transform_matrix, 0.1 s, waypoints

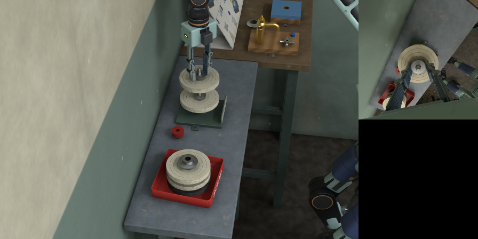R 598 -112 1029, 0 0 -100, -79 -62 1, 42. Base. Camera 530 1445 2164, 7 -76 -65, -100 -6 -3
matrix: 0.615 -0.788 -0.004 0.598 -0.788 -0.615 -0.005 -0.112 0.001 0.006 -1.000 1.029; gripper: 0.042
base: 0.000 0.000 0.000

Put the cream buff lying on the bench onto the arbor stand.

matrix: 0.622 -0.783 -0.001 0.598 -0.783 -0.622 0.000 -0.112 -0.001 0.001 -1.000 0.999; gripper: 0.028
